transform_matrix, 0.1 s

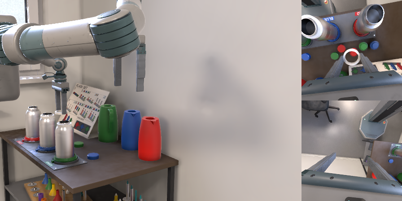R 397 -389 445, 0 0 -100, 0 100 0, 128. L 511 497 176, 1 0 -100, -3 100 0, 65. Base. Camera -243 -1421 626, 57 80 -19, 82 -58 2
right matrix: -1.000 -0.001 -0.003 0.397 -0.001 1.000 -0.004 -0.389 0.003 -0.004 -1.000 0.445; gripper: 0.128
left matrix: -0.999 -0.034 0.009 0.511 -0.034 0.999 0.000 0.497 -0.009 -0.001 -1.000 0.176; gripper: 0.065
base: 0.000 0.000 0.000

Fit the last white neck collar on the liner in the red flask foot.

right matrix: -1.000 -0.001 -0.002 0.397 -0.001 1.000 -0.003 -0.389 0.002 -0.003 -1.000 0.446
left matrix: -0.999 -0.034 0.000 0.465 -0.034 0.999 0.002 0.526 0.000 0.002 -1.000 0.212; gripper: 0.055
base: 0.000 0.000 -0.001
